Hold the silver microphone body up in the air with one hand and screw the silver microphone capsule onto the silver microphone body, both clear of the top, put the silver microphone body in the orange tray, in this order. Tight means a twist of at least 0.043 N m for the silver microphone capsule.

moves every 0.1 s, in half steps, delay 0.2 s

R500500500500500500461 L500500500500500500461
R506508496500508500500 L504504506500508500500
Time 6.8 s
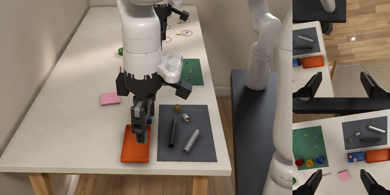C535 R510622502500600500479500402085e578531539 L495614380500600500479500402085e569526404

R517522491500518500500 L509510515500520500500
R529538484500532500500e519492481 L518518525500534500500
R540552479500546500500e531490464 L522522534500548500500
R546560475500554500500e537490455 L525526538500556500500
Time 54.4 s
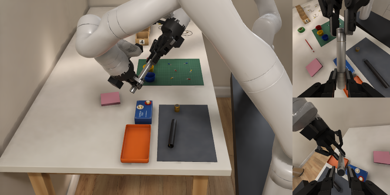C535 R501629485443558442452533581029e587533578 L487642470530579553577513437019e525542396

R500500500558442556500
R500500500558442556500
R502500500560440556500
R500500500560440556500
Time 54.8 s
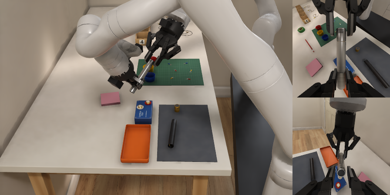C535 R501629485443558442419471551029e588532576 L487642470530579553577513437019e525542396

R500500500558442556500
R500500500556442556500
R500500498556442554500
R498500502556446552500
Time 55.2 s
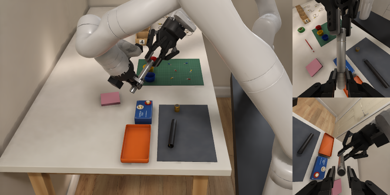C535 R501629485443558442433426491029e589531574 L487642470530579553577513437019e525542396

R500498498551450550500
R502500500545454545500
R502502502543456541500
R500502500543460539500e513490465
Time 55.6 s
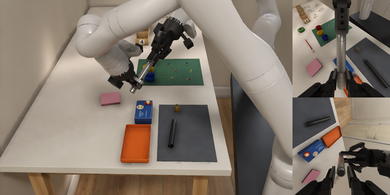C535 R501628485443558442480422441029e591529569 L487642470530579553577513437019e525542396

R498500500541462539500e518486447
R502500498537462537500e518488449
R500500502536466533500e515492457
R500500498534466532500e513494463
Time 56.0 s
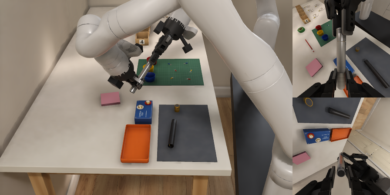C535 R501629485443558442525445420029e594527561 L487642470530579553577513437019e525542396

R500500500530472528500e508496470
R502500502517484515500e507498484
hold
hold
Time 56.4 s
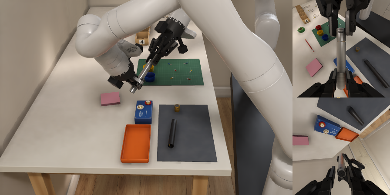C535 R501629485443558442553473420029e597525553 L487642470530579553577513437019e525542396

R498502500500502500484
hold
hold
hold
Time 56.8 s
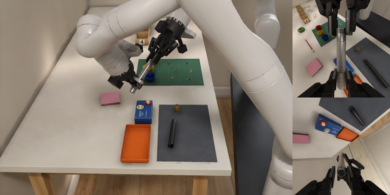C535 R501629485443558442554474420029e597525552 L487642470530579553577513437019e525542396

hold
hold
hold
hold
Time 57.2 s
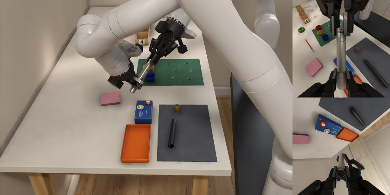C535 R501629485443558442554474420019e597525552 L487642470530579553577513438019e525542396

R500500500494504496493
R500500500481518483504e497502518
R500500500470530470500e492504531
R500500500466534468500e489506539
R500500500464536465500e485510547
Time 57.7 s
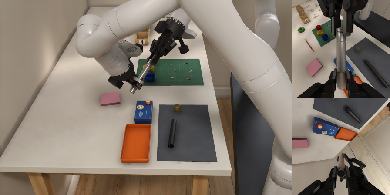C535 R501629485443558442543462418019e597525554 L487642470530579553577513437019e525542396

R500500502462536465500e485512547
R500500502462536465500
R500500500461536463500
R500500500461538463500 L498500498500500500500
